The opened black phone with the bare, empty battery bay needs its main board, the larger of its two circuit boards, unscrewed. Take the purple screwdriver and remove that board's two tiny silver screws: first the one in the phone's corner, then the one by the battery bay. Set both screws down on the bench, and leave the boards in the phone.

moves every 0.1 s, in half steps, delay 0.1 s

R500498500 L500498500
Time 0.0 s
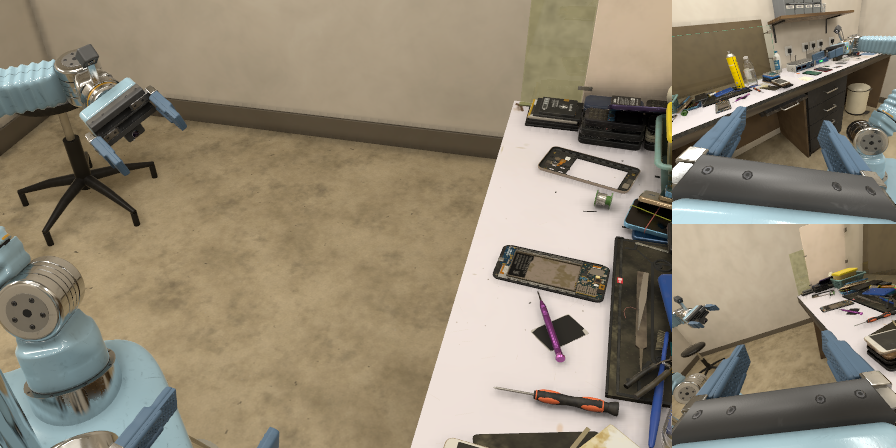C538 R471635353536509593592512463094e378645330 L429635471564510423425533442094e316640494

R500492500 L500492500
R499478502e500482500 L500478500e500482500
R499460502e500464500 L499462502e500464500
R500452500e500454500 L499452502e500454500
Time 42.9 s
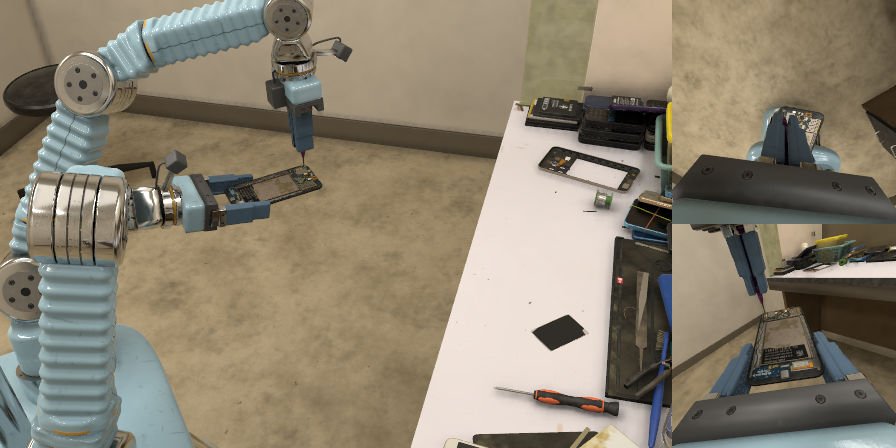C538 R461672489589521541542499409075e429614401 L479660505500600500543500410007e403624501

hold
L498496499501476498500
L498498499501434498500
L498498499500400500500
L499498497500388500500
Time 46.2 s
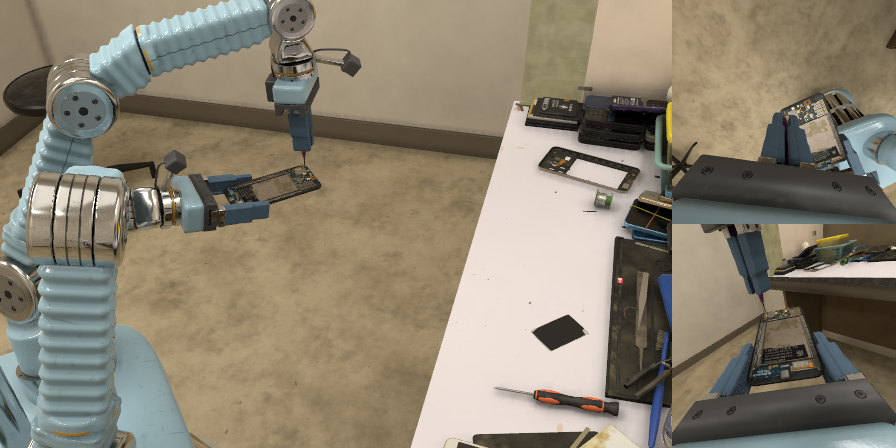C538 R461672489588522542543499410075e429614401 L479660505501600500483500402007e404619482

hold
L499494497499500502500
L497490497499508502500
L495492496501546503500
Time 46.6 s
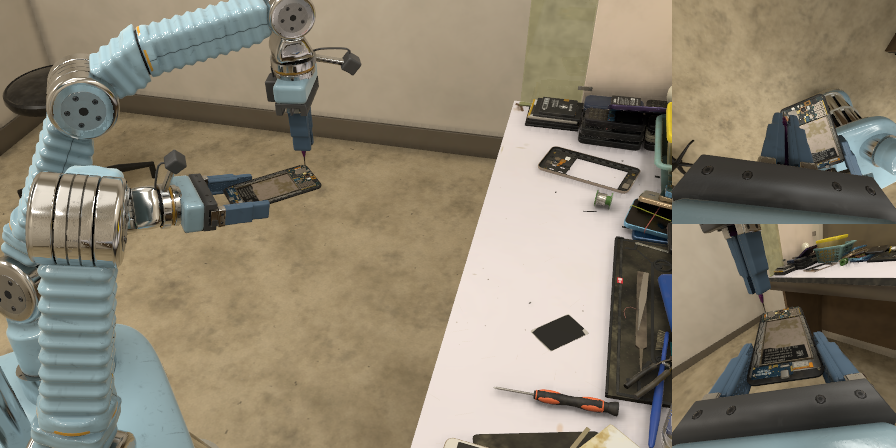C538 R461671489588521542543500410075e429614401 L479659505501600500484500401007e404620482

L493494496501588503500
R501498498500502500500 L495496496499612504500
L496496499499616504500
L496496499499616502500
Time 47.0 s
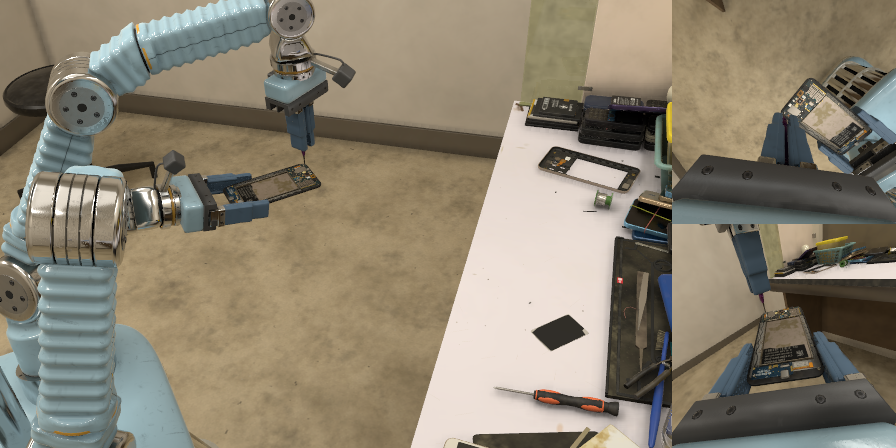C538 R461671489589520542543500410075e429614401 L479659505501600500431501428007e404620484

L494496498500614500500
L496496499499616502500
L498496499499616502500
L499498497500614500500
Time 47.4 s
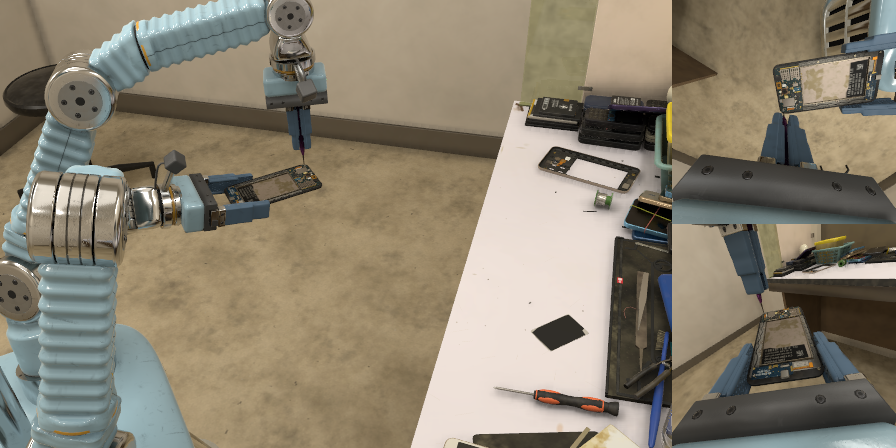C538 R461671489589521541542500409075e429614402 L479659505500600500400500500007e403620488

L497496497500614500500
L496496499500614500500
L498496499500614500500
L498498499500614500500
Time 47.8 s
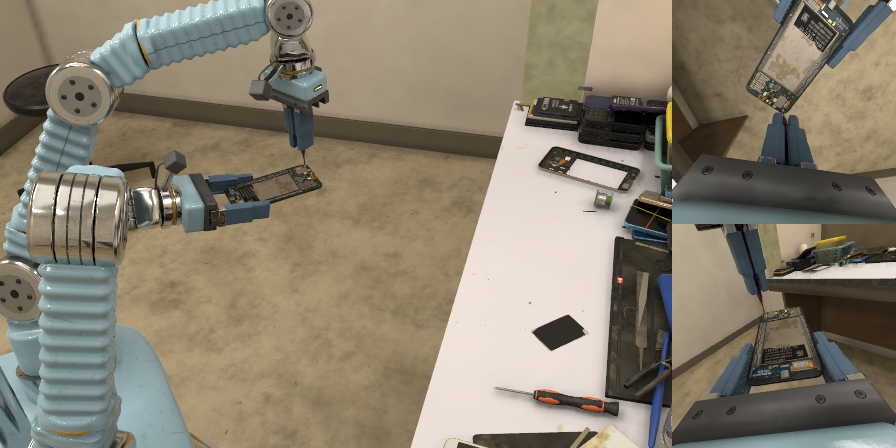C538 R461671489589521541542500409075e429614402 L478659505500600500431500572007e403621491

L498498499500614500500
L500498500500612500500
L500496500500612500500
L500496500500612500500
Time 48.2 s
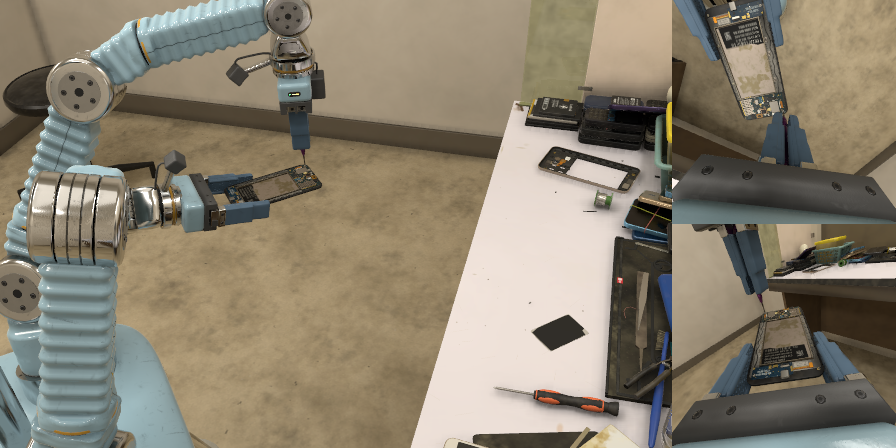C538 R461671489589521541542500409075e429614402 L479659505500600500504500600007e402621494

L500496500500614500500
L499498497501614498500
L499498497501614498500
L499496497500612500500
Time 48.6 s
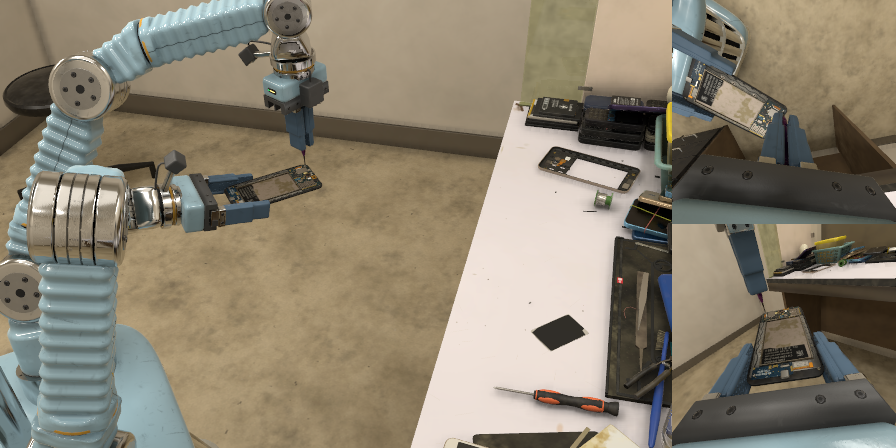C538 R461671489589521541542500409075e429614402 L479659506500600500575500566007e402622496

L501496498500612500500
L501498498500612500500
L500496500500612500500
L501496498500614500500
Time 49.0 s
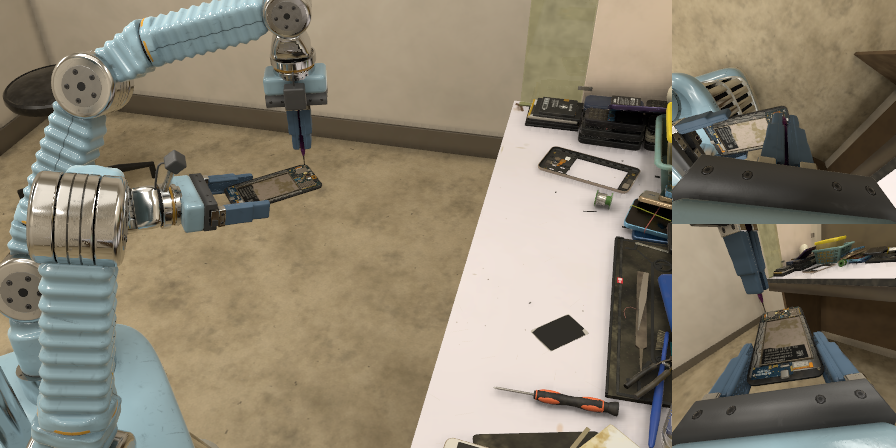C538 R461671489589521541542500409075e429614402 L479659506500600500600500492007e402623499

L499496497501614498500
L499498497501614498500
L499496497500606500500
L499498497500568500500
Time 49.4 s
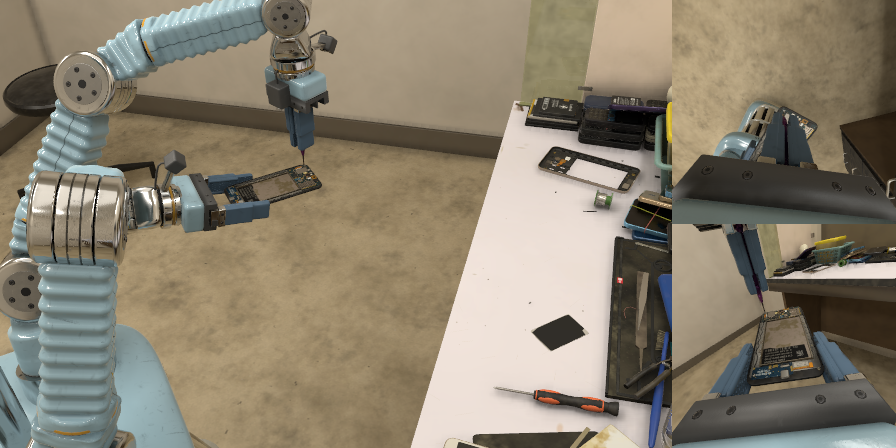C538 R461671489589521541542500409075e429614402 L479659505500600500563500423007e403624501

L499496497500528500500
hold
hold
hold
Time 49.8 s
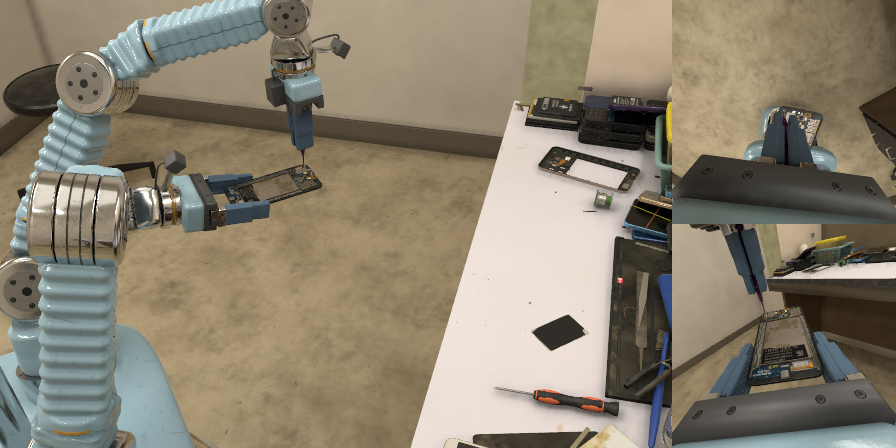C538 R461671489589521541542500409075e429614402 L479659505500600500546500411007e403625502

hold
hold
hold
L501498498
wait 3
L499500497
L499502497
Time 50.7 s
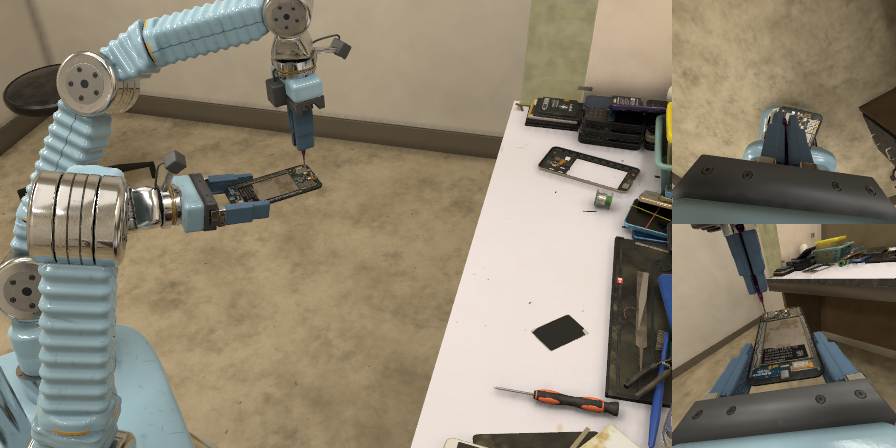C538 R461671489589521541542500409075e429614402 L479659505500600500546500411007e403625502

L498502499
hold
hold
L499498497
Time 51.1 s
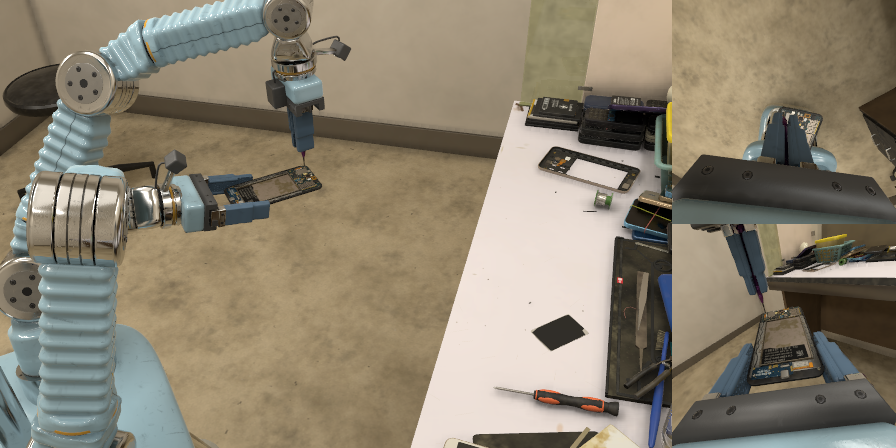C538 R461672489589521541542499409075e429614401 L479660505500600500546500411007e403625502

hold
L499498497500478500500
L498498499500434500500
L498498499500402500500
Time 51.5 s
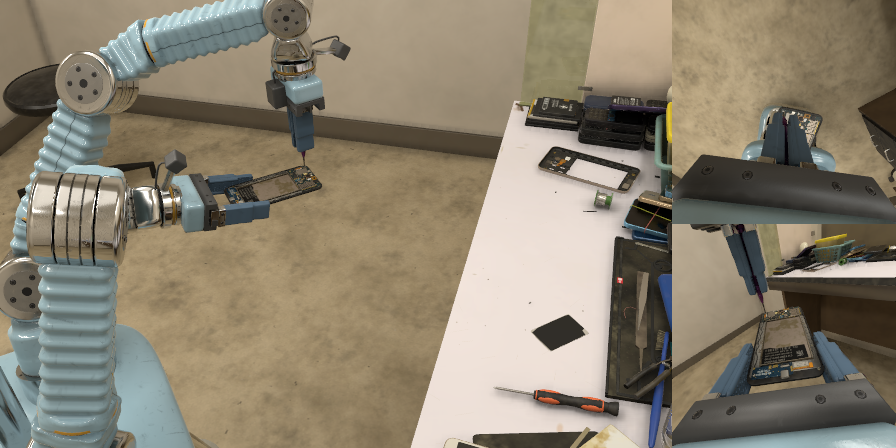C538 R461672489589522541542499409075e429614401 L479660505500600500550500414007e403625502

L498498499500388500500
L499498497502386501500
L496498499500388500500
L497498497500388500500
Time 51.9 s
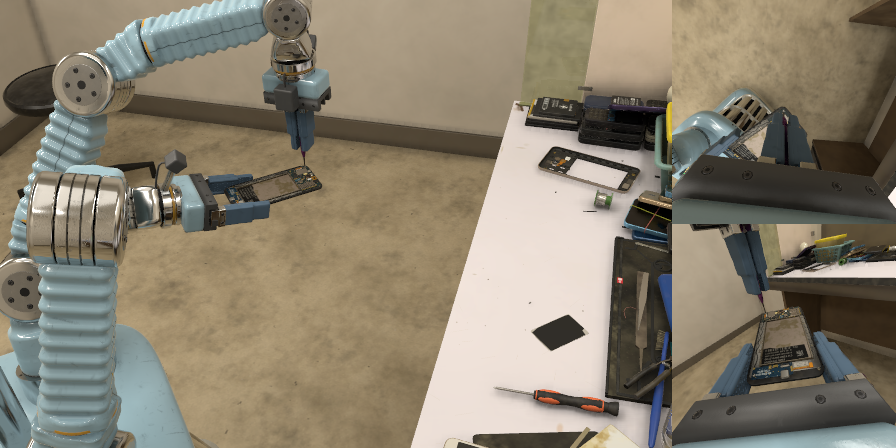C538 R461672489589521541542499409075e429614401 L479660505500600500596500471007e402623500

L499496497500388500500
L499498497500388500500
L498498499500388500500
L499498497500388500500
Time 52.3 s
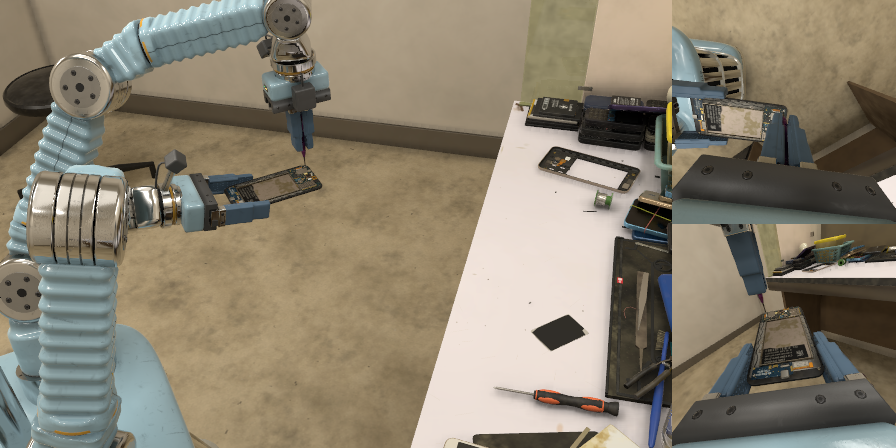C538 R461671489589521541542500409075e429614401 L479659505500600500588500548007e402622497

L499498497500386500500
L499498497500386500500
L499498497500386500500
L499498497500388500500
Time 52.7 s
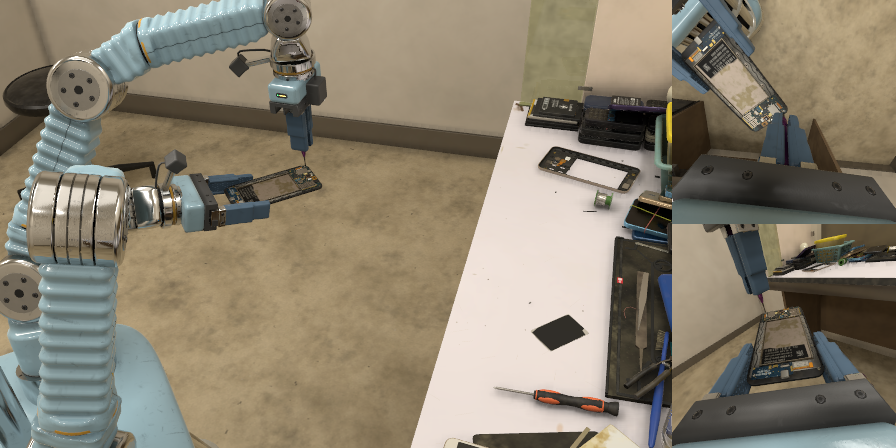C538 R461671489589521541542500409075e429614401 L479659505500600500526500597007e402621495

L499498497500388500500
L499496497500386500500
L499498497500388500500
L499498497501388498500
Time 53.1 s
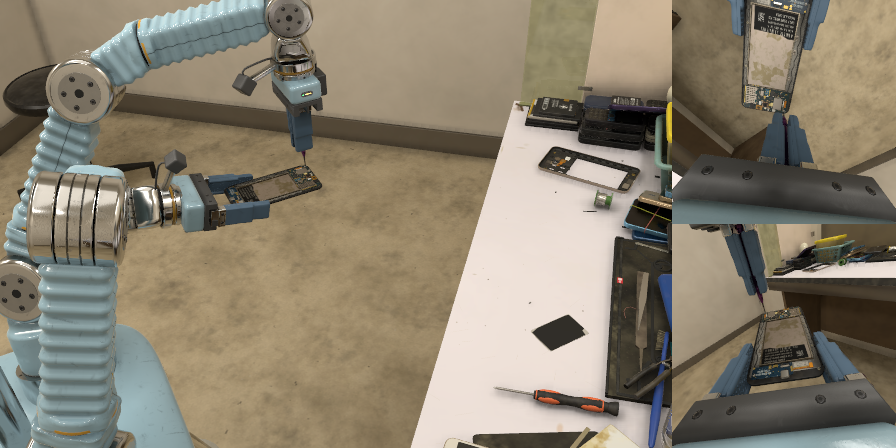C538 R461671489589521541542500409075e429614401 L479659505500600500449500586007e403621492

L498498499501388498500
L501498498500386500500
L501498498500386500500
L501498498500386500500
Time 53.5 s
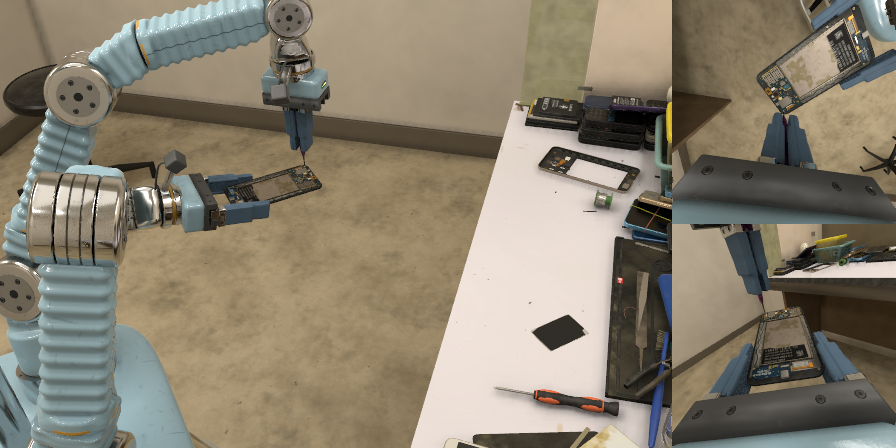C538 R461671489589521541542499409075e429614401 L479659505500600500403500523007e403620490

L498496499500388500500
L500498500500386500500
L501498498502386501500
L501498498502388501500
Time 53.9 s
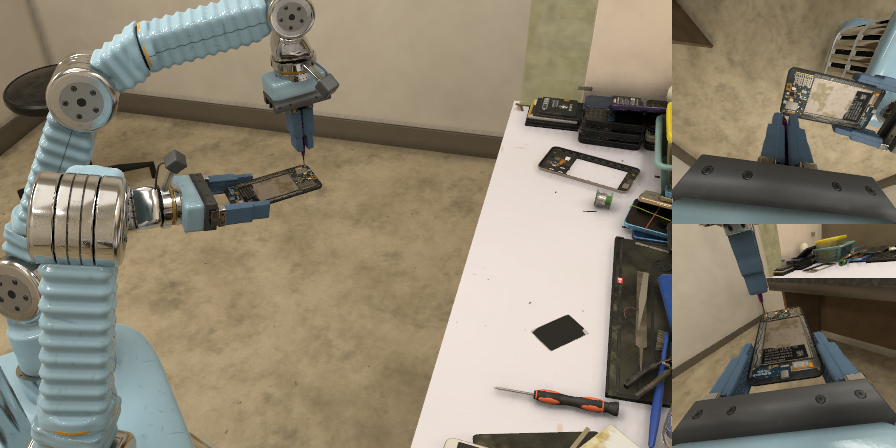C538 R461671489589521541542500409075e429614401 L479659505500600499416500446007e404620487

L498498499500388500500
L498498499501410498500
L498498499500452500500
hold
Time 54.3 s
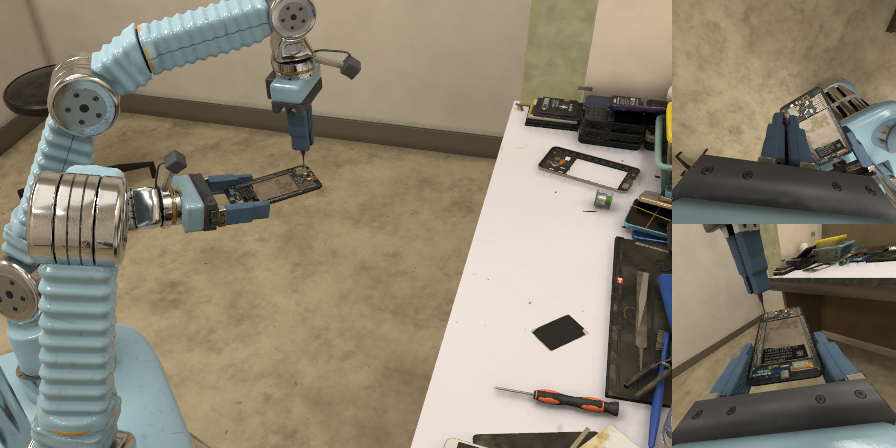C538 R461671489589521541542500409075e429614401 L479659505500600500475500403007e404620484

hold
hold
L499494497
L499492497500508500500
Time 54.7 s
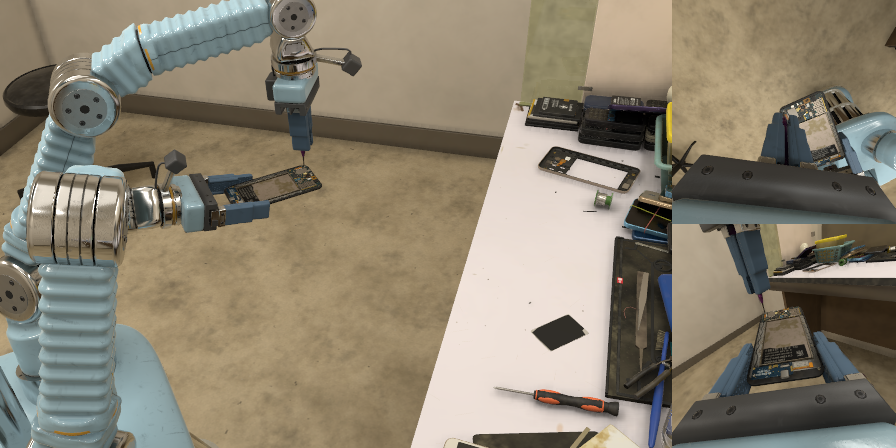C538 R461671489589521541542500409075e429614401 L479659505500600500481500402007e405620484

L499494497500546500500
L498496499501586498500
L498496499501608498500
L499496497500612500500
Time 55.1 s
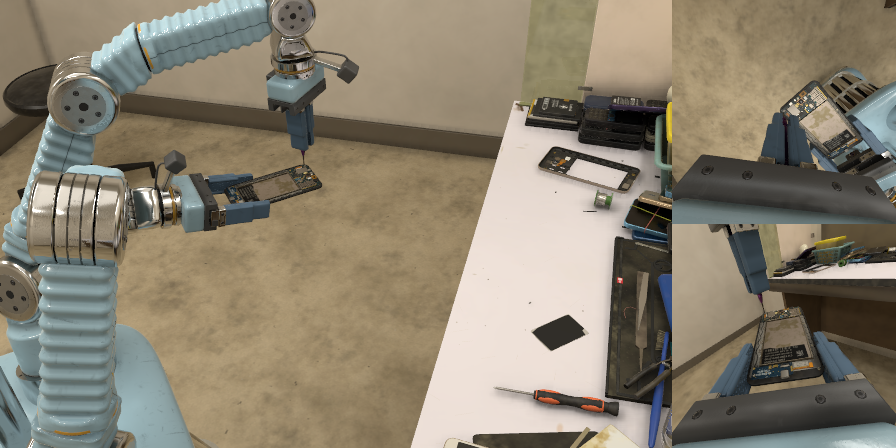C538 R461671489589520541542500409075e429614402 L479659505500600500444500417007e404620485

L498496499500614500500
L498496499500612500500
L497496497500612500500
L499498497500614500500
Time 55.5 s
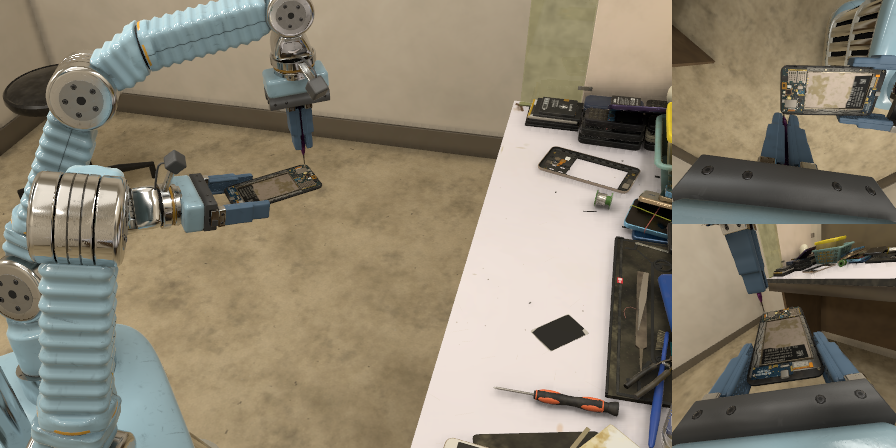C538 R461671489589521541542500409075e429614402 L479659505500600500401500483007e403620488

L498496499500612500500
L498496499500614500500
L498496499500614500500
L498498499500614500500
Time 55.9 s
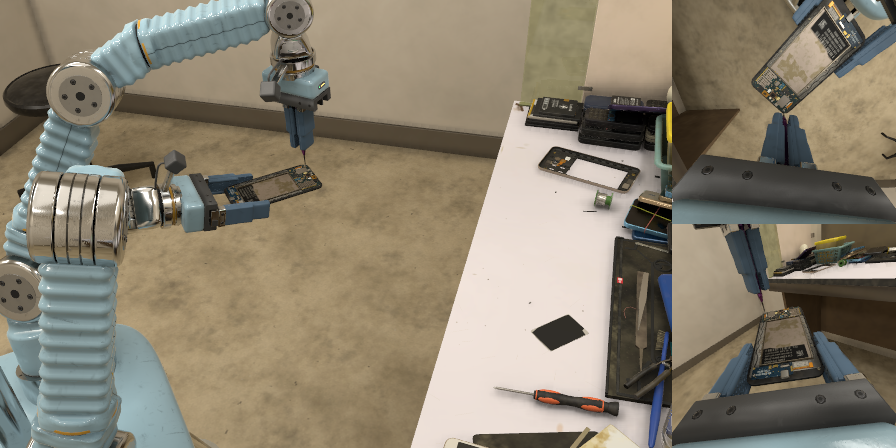C538 R461671489589521541542500409075e429614402 L479659505500600500419500559007e403621491

L498496499500612500500
L498496499500614500500
L500496500500612500500
L501498498500614500500
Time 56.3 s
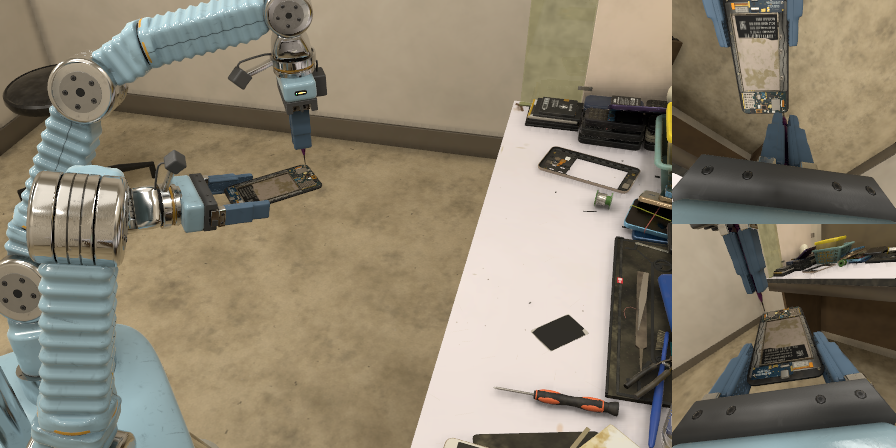C538 R461671489589521541542500409075e429614402 L479659505500600500487500599007e403621494

L498498499501614498500
L498498499501612498500
L500496500500612500500
L501498496502614501500
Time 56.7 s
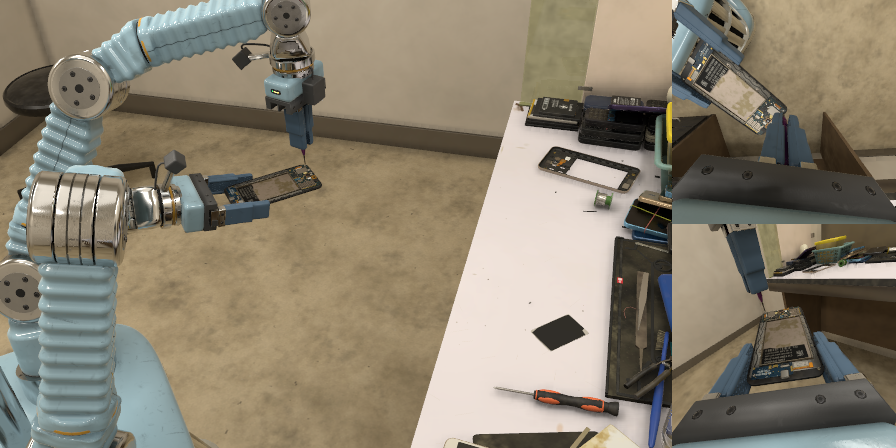C538 R461671489589521541542500409075e429614402 L479659506500600500562500579007e402622497

L500498500500614500500
L499496497500614500500
L498496499500614500500
L501496498500614500500
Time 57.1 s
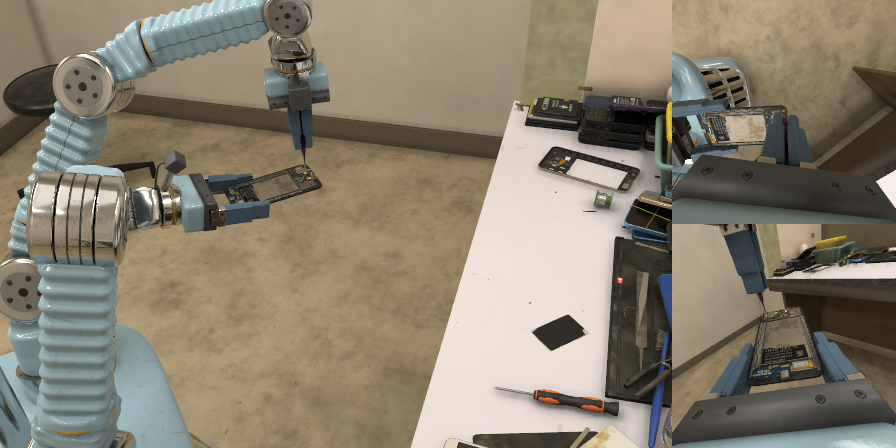C538 R461671489589521541542500409075e429614402 L479659505500600500600500509007e403623499

L501496498500614500500
L501498496500614500500
L497498497501612498500
L499498497500606500500
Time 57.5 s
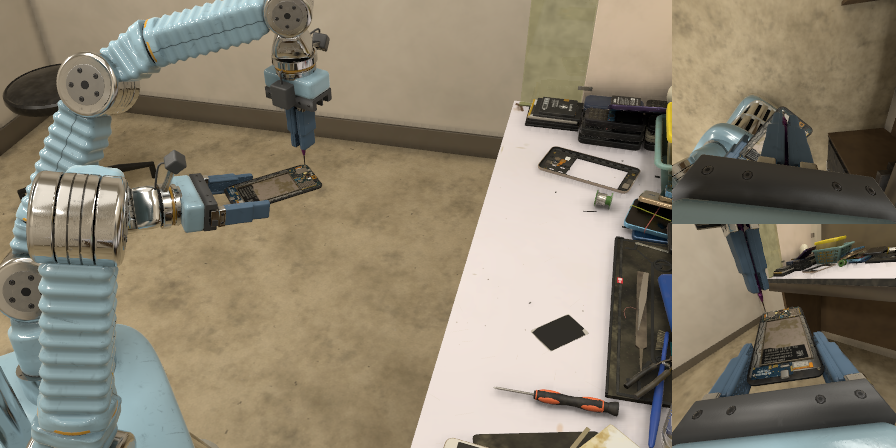C538 R461671489589521541542500409075e429614402 L479659505500600500576500435007e404625501

L498496499500570500500
hold
hold
hold
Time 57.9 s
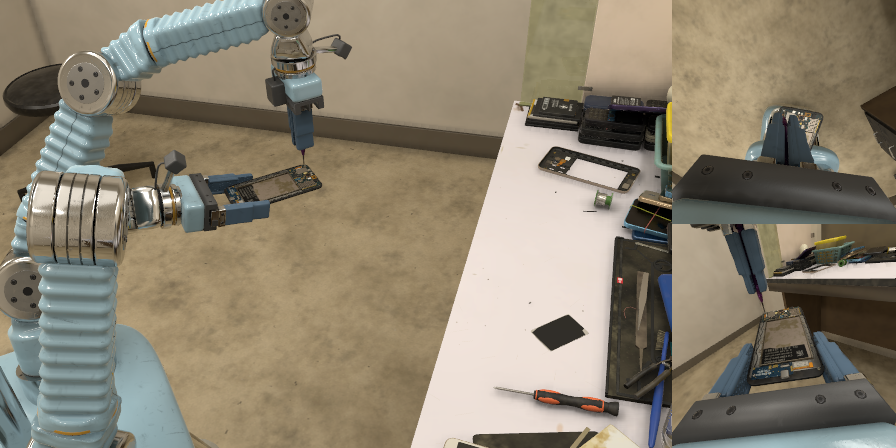C538 R461671489589521541542500409075e429614402 L479659505500600500544500410007e403625503

L501498498
L501500498
hold
hold
L499498497
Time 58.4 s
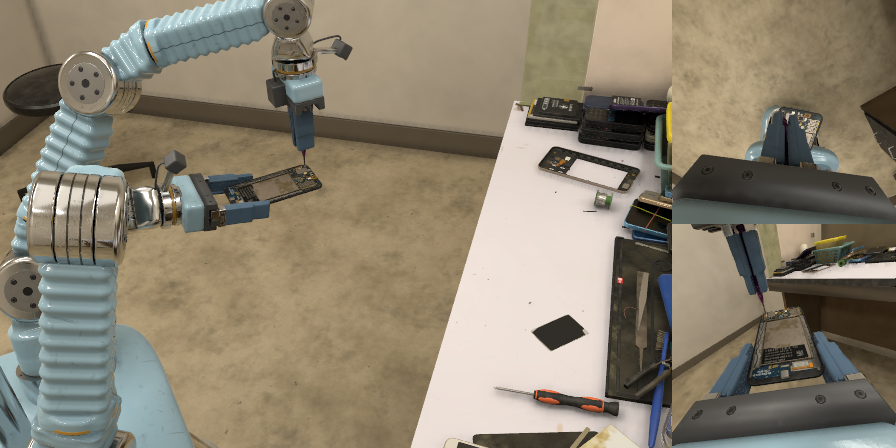C538 R461671489589521541542500409075e429614402 L479659505500600500544500410007e403625503

hold
L498498499500502500500
hold
hold
hold
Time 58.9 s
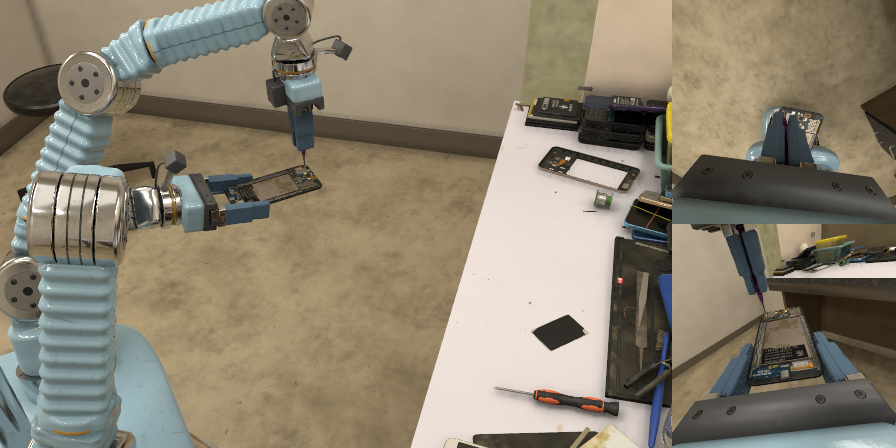C538 R461671489589521541542500409075e429614401 L479659505500600500543500410007e403625503

L499498497500476500500
L499498497500432500500
L498498499500400500500
L498498499500390500500
